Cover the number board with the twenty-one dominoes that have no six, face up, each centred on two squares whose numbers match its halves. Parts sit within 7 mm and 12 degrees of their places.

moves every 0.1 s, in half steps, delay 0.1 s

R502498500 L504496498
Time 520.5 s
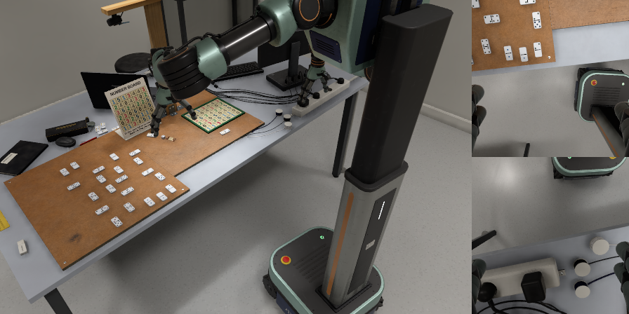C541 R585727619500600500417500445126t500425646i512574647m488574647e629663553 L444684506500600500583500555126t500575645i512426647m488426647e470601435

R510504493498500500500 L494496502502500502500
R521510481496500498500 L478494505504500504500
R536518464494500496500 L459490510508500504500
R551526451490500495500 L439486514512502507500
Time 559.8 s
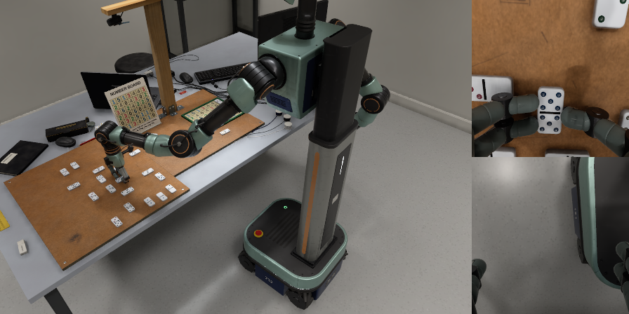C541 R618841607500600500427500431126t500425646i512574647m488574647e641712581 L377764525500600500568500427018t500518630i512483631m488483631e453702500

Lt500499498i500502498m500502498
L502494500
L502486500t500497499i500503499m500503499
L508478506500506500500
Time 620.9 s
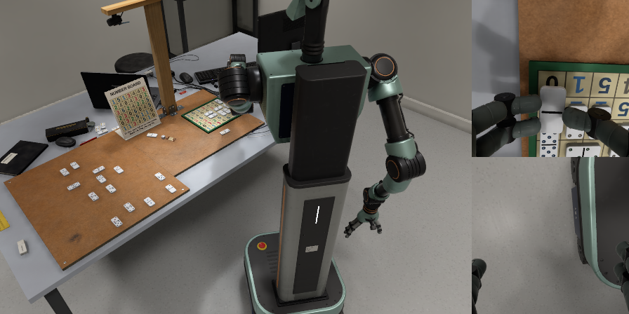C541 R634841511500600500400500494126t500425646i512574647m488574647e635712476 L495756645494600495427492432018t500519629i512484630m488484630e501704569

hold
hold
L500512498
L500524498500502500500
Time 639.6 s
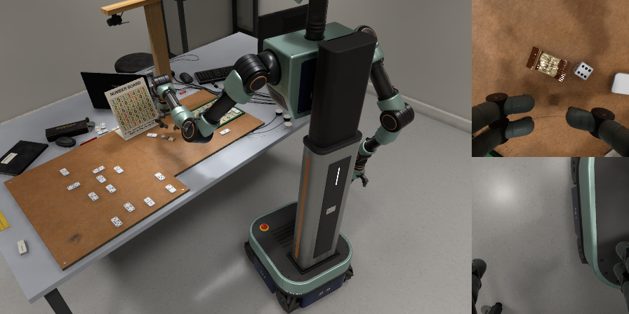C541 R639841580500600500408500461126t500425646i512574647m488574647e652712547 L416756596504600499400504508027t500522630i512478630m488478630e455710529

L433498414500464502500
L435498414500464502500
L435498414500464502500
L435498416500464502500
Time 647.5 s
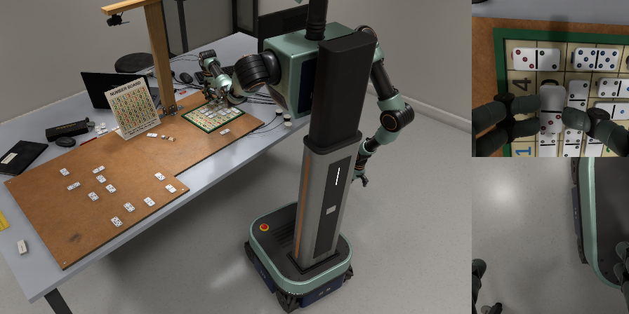C541 R639841580500600500408500461126t500425646i512574647m488574647e652712547 L467756657505600494568492427018t500519629i512484630m488484630e494705588

L500512498
L500524496
L500528496
L500522498
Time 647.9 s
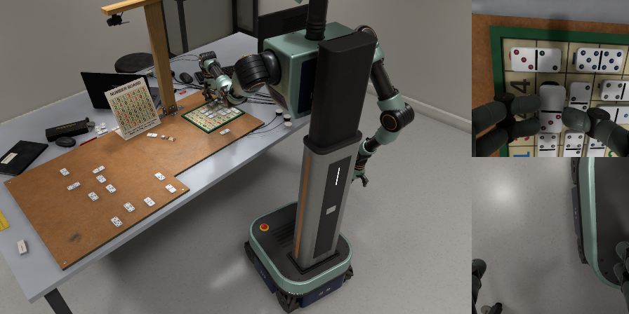C541 R639841580500600500408500461126t500425646i512574647m488574647e652712547 L467759657505600494568492427017t500519629i512484630m488484630e494706587

L500512498
hold
hold
hold
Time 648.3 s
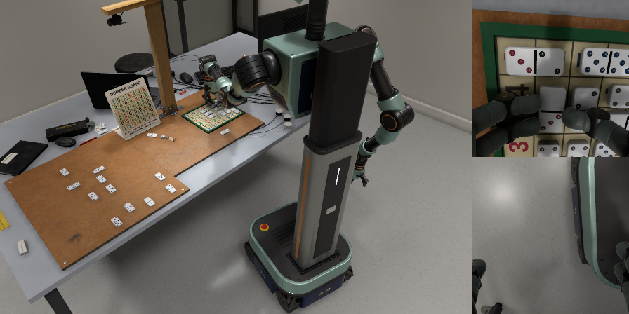C541 R639841580500600500408500461126t500425646i512574647m488574647e652712547 L467762657505600494568492427017t500519629i512484630m488484630e494706587

Lt500499499i500502499m500502499
L500496500t500499500i500501500m500501500
L500494500t500501500i500498500m500498500
L500492498t500503500i500497500m500497500
L500488498t500504500i500495500m500495500
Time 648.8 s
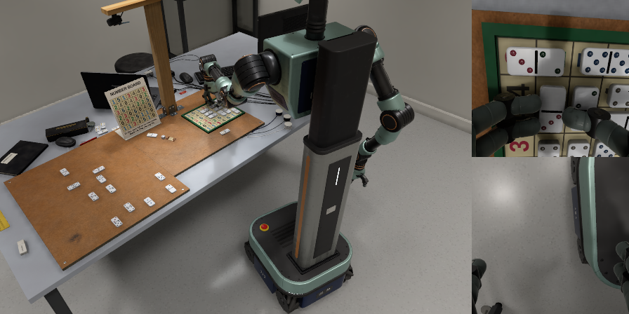C541 R639841580500600500408500461126t500425646i512574647m488574647e652712547 L467762657505600494568492427019t500519630i512483630m488483630e494706587

L498484496
L487480485500506500500
L472480470500512500500
L453482453502518500500
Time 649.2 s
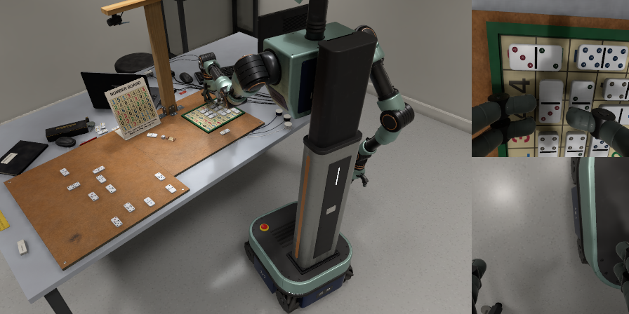C541 R639841580500600500408500461126t500425646i512574647m488574647e652712547 L465758655505600494566492425026t500523630i512479630m488479630e493708585

L438486438502526500500i500499500
L426492428500530500500
L421494421500532502500
L421498421502534502500
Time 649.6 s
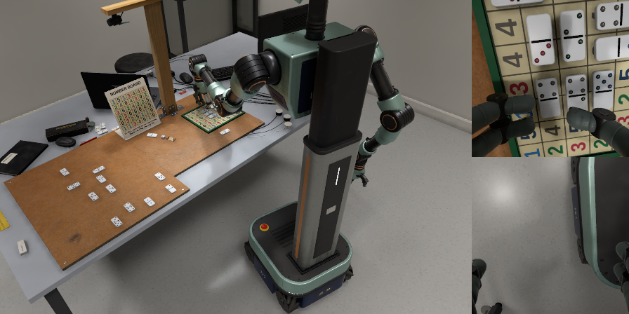C541 R639841580500600500408500461126t500425646i512574647m488574647e652712547 L451756642504600494550493414027t500523630i512479630m488479630e484713574

L423498421502534500500
L421498419502534500500
L421498421502534500500
L421498421500532500500
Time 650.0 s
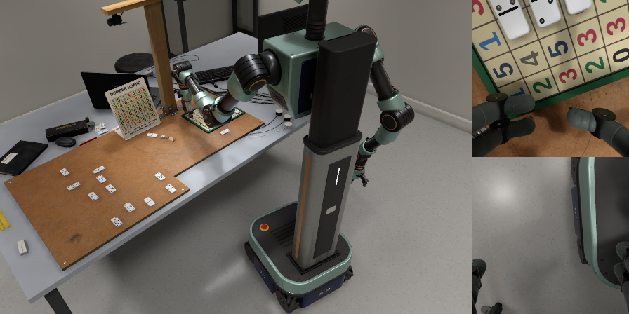C541 R639841580500600500408500461126t500425646i512574647m488574647e652712547 L433756625502600495526495404027t500523630i512478630m488479630e472716560

L420498423500532500500
L420498423502532500500
L423498421502532500500
L423498421502534500500
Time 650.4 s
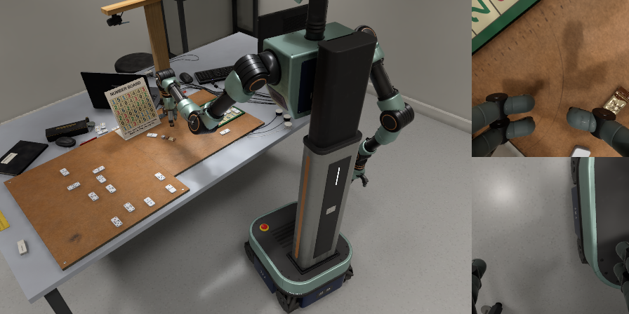C541 R639841580500600500408500461126t500425646i512574647m488574647e652712547 L416756608501600496502496400027t500523630i512478630m488479630e459712545

L421498421502534500500
L421498421502532500500
L421498421502534500500
L422496423502534500500
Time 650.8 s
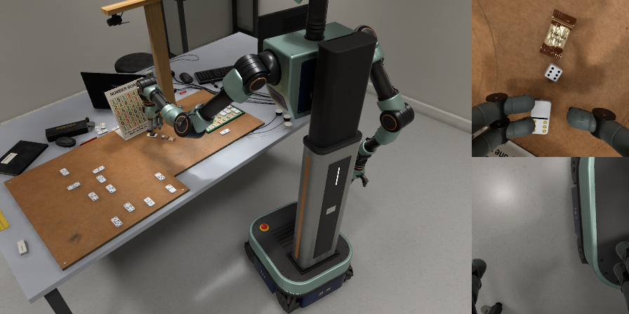C541 R639841580500600500408500461126t500425646i512574647m488574647e652712547 L398756591500600497477498403027t500523630i512478630m488479630e450705532

L422496423502532500500
L428498430502530500500
L434498436502528500500
L451496451502522502500
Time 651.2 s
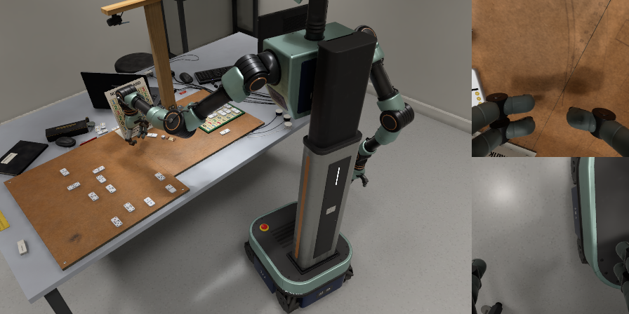C541 R639841579500600500408500461126t500425646i512574647m488574647e652712547 L382756575501600499454500411027t500523630i512478630m488479630e444697526

L470496466500514502500
L485498483500506500500
L496498496500502500500
hold
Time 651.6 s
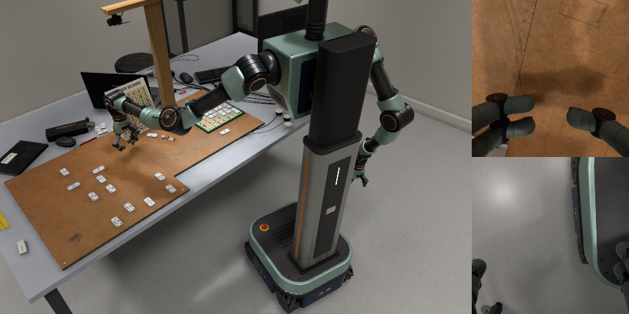C541 R639841579500600500408500461126t500425646i512574647m488574647e652712547 L375756569501600500447501415027t500523630i512478630m488479630e442694526

hold
hold
hold
L504496502
hold
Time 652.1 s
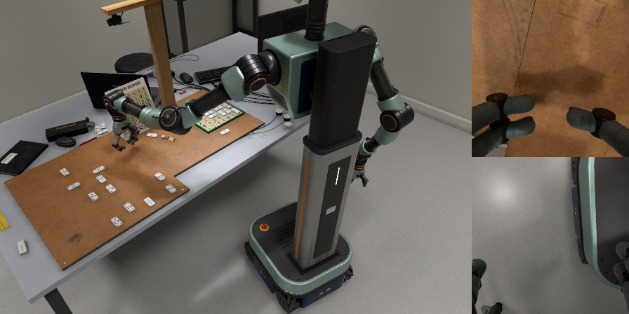C541 R639841579500600500408500461126t500425646i512574647m488574647e652712547 L376756569500600500447500415027t500523630i512478630m488479630e442695526

hold
hold
B499502499
B496508497
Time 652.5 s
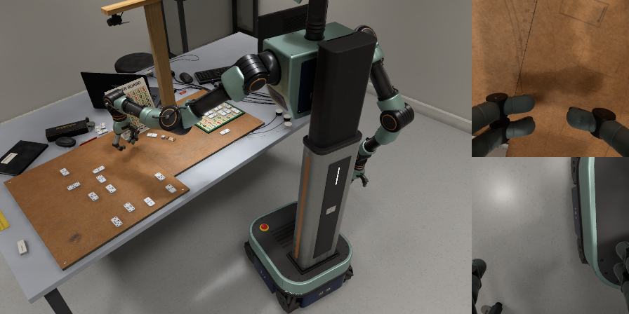C541 R639841579500600500408500461126t500425646i512574647m488574647e652712547 L376756569500600500447500415027t500523630i512478630m488479630e442695526

B492516494
B488524491
B484533488
B481540486
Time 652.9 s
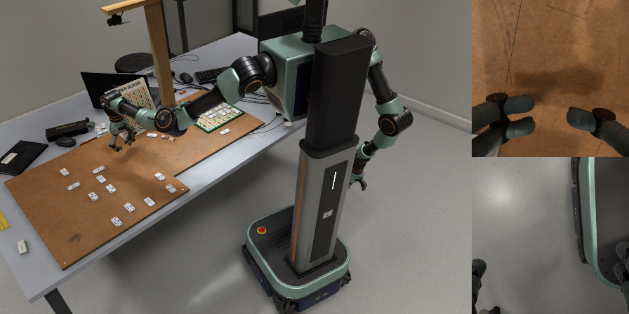C541 R633841569500600500407499463126t500425646i512574647m488574647e645712536 L370756566500600499444500417027t500523630i512478630m488479630e435695520

B478547483
B476551481
B474556479
L502498500 B472560478
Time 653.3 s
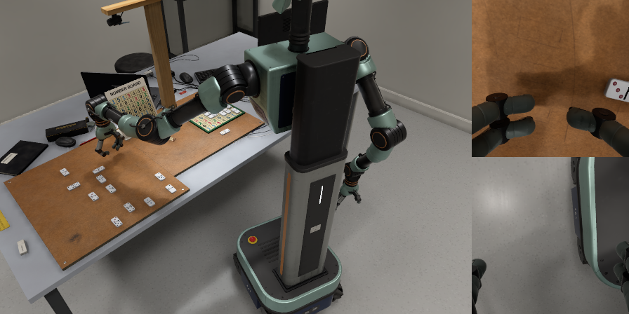C541 R620841546500600500405500469126t500425646i512574647m488574647e630712512 L357756557500600500440500420027t500523630i512478630m488479630e420695509

B471562477
B471562477
B471562477
B471562477
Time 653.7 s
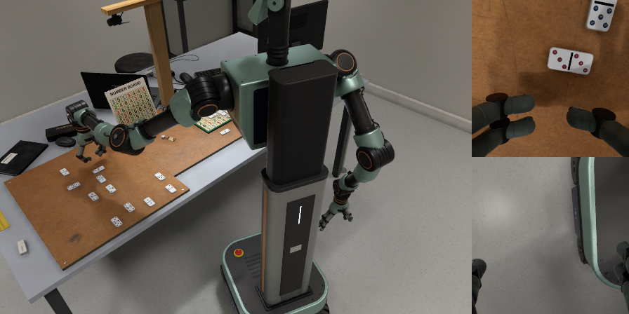C541 R602841518500600500403500475126t500425646i512574647m488574647e609712484 L340756548500600500434500425027t500523630i512478630m488479630e399695496

B473558479
B475554480
B476551481
B479545483
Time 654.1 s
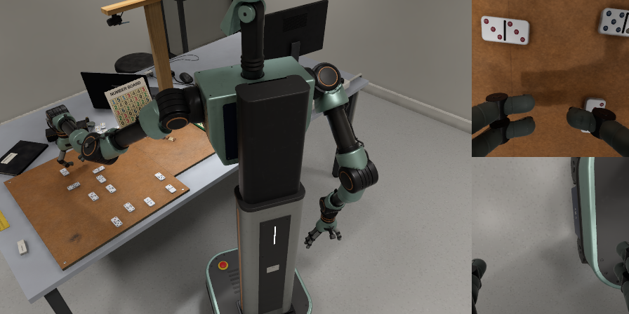C541 R584841495500600500402500481126t500425646i512574647m488574647e589712461 L325756542500600500430500429027t500523630i512478630m488479630e380695485

B482538486
B485531488
B489522492
B493514495
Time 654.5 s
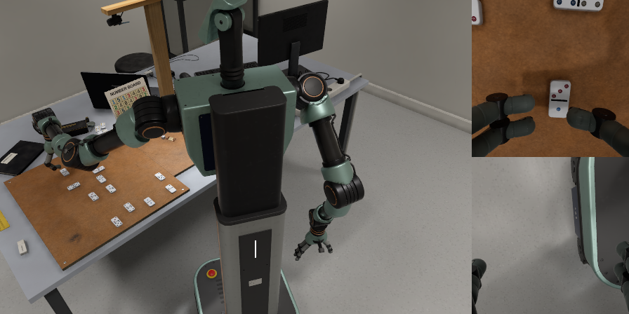C541 R573841483500600500401500485126t500425646i512574647m488574647e577712448 L315756538500600500427500431027t500523630i512478630m488479630e369695480

B496507497
hold
hold
hold
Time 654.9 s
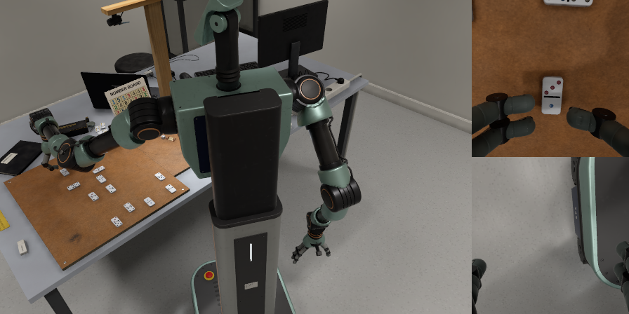C541 R572841481500600500401500485126t500425646i512574647m488574647e576712446 L315756538500600500427500432027t500523630i512478630m488479630e368695479

hold
hold
hold
hold
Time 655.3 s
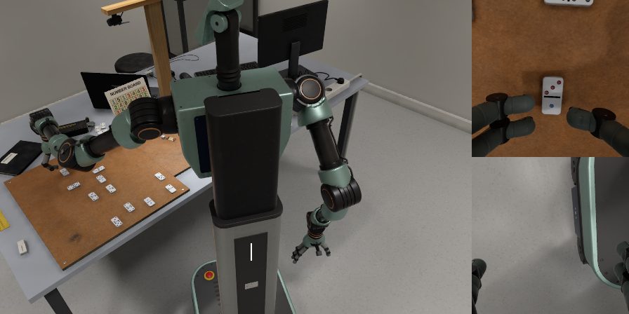C541 R571841481500600500401500485126t500425646i512574647m488574647e576712446 L314756538500600500427500432027t500523630i512478630m488479630e368695479

L502518498
L502538496
L502538498
L500524500
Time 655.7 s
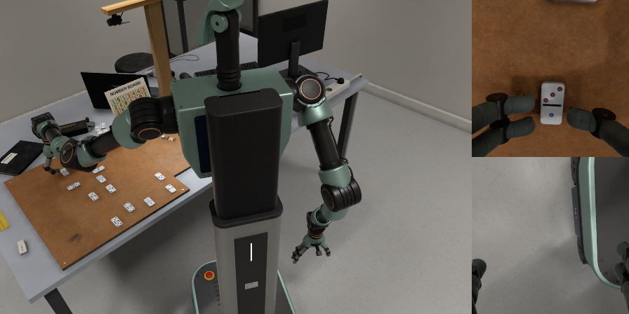C541 R571841481500600500401500485126t500425646i512574647m488574647e576712446 L315762537500600500427500432027t500523630i512478630m488479630e369696481

L502512498
L502502498
hold
hold
Lt500495500i500504500m500504500
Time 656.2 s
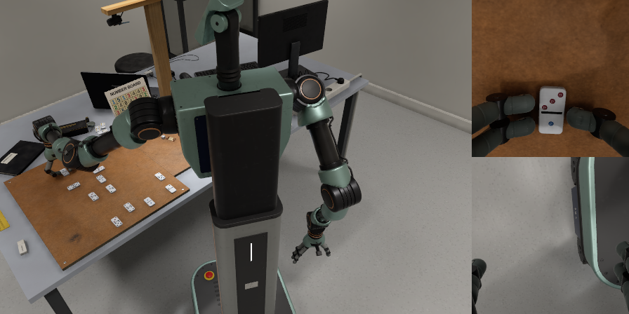C541 R571841481500600500401500485126t500425646i512574647m488574647e576712446 L315764537500600500427500432027t500523630i512478630m488479630e370697481

Lt500494500i500505500
Lm500505500
Lt500497500i500505500m500505500
Lt500502500i500505500m500500501
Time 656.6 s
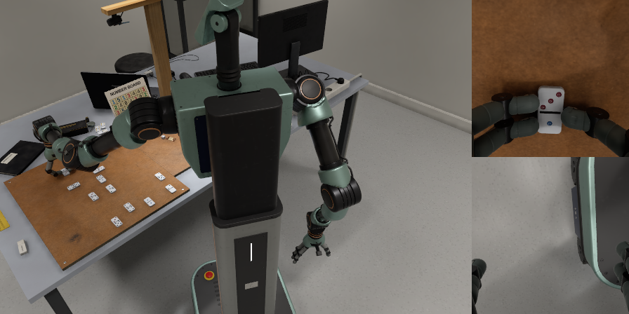C541 R571841481500600500401500485126t500425646i512574647m488574647e576712446 L315764537500600500427500432018t500518630i512483630m488483631e370697481

Lt500501499i500501500
Lt500498498i500501499m500501499
Lt500496498m500502498
L502496500i500502499m500503498
L502490500m500503499
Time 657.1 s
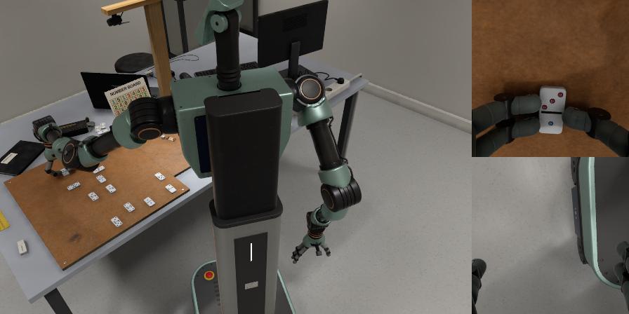C541 R571841481500600500401500485126t500425646i512574647m488574647e576712446 L314764537500600500427500432018t500519629i512484630m488484630e370697481

L504482500
L518474505500496500500
L535468512500490500500
L559470522500484502500
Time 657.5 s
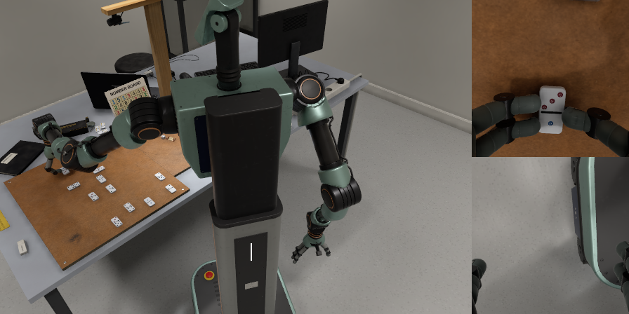C541 R571841481500600500401500485126t500425646i512574647m488574647e576712446 L317760538500600500429500430018t500519629i512484630m488484630e369697478

L577476527498480502500
L590484533498478500500
L596490540500474500500
L596496542498474500500
